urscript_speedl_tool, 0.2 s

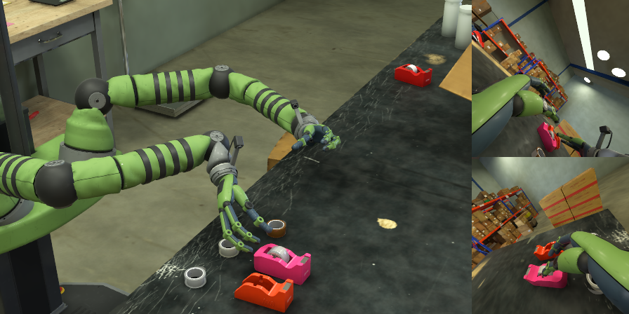R 43 903 1318, 75 49 -44, -53 6 -85, 44, tips 21 48 146, 23 98 144, 6 117 144. L 131 838 1568, -54 -5 -84, -80 34 49, 65, tips 20 -41 146, 24 -120 141, 6 -122 144. Camera 986, -1 48 88, 100 3 0

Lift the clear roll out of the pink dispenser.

speedl(in_tool([-0.013, 0.007, 0.090, 0.00, 0.00, 0.00]), a=5) # right
rq_move(160) # right
set_thumb([0.000, 0.000, 0.000]) # right
set_index([0.000, 0.000, 0.000]) # right
set_middle([0.000, 0.000, 0.000]) # right
speedl(in_tool([0.000, 0.000, 0.000, 0.00, 0.00, 0.00]), a=5) # left
rq_move(117) # left
set_thumb([0.000, 0.000, 0.000]) # left
set_index([0.000, 0.000, 0.000]) # left
set_middle([0.000, 0.000, 0.000]) # left
